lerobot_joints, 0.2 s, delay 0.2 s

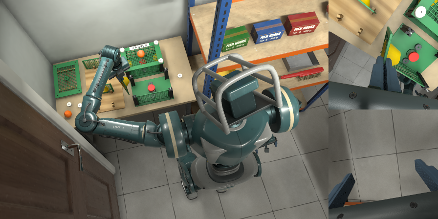R joints 22 34 -124 56 -131 32 -110, 56 -376 435, -29 -25 -92, -7 97 -24, 110. L joints 97 71 -89 103 94 -98 -128, 431 379 1019, 0 1 -100, 35 -94 -1, 3. Torso joints 396. Base. Camera -281 261 2205, 39 -4 -92, -22 -97 -5
{"right_j1.pos": 22.2, "right_j2.pos": 33.7, "right_j3.pos": -123.7, "right_j4.pos": 56.3, "right_j5.pos": -130.7, "right_j6.pos": 32.0, "right_j7.pos": -110.0, "right_grip.pos": 100, "left_j1.pos": 97.3, "left_j2.pos": 71.3, "left_j3.pos": -88.8, "left_j4.pos": 102.6, "left_j5.pos": 93.7, "left_j6.pos": -97.7, "left_j7.pos": -127.7, "left_grip.pos": 2, "t1.pos": 396.5, "forward.pos": 0.0, "left.pos": 0.0, "turn_left.pos": 0.0}

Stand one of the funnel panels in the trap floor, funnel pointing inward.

{"right_j1.pos": 22.3, "right_j2.pos": 34.0, "right_j3.pos": -123.7, "right_j4.pos": 56.9, "right_j5.pos": -131.2, "right_j6.pos": 32.2, "right_j7.pos": -109.6, "right_grip.pos": 100, "left_j1.pos": 96.4, "left_j2.pos": 66.8, "left_j3.pos": -89.2, "left_j4.pos": 104.2, "left_j5.pos": 94.0, "left_j6.pos": -95.6, "left_j7.pos": -142.7, "left_grip.pos": 0, "t1.pos": 395.2, "forward.pos": -0.1, "left.pos": -0.1, "turn_left.pos": 0.0}
